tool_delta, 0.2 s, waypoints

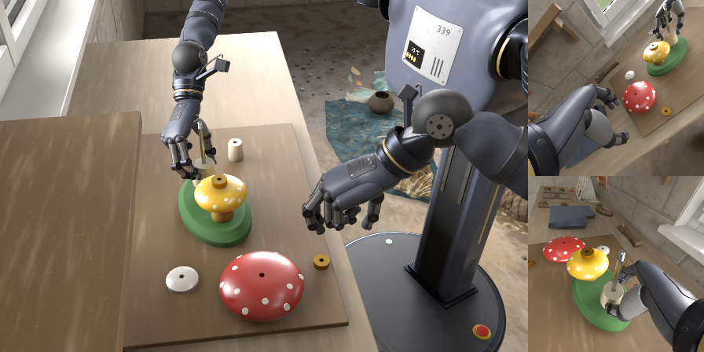R -131 698 873, 39 88 -27, -57 0 -82, 38, tips 15 21 124, 23 74 125, 6 75 125, -10 43 56, -22 42 51. L 112 578 587, 0 100 0, 100 0 -1, 54, tips 15 -12 124, 23 -81 125, 6 -81 126, -10 -40 66, -21 -39 59. Base. Camera 793, -1 64 77, 100 1 0

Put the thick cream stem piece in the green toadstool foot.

R495500510500500500485t502525493i499487497m500488496r500500500l501500500 L500500500500500500501t500500500i500500500m499499500r500500499l500500499
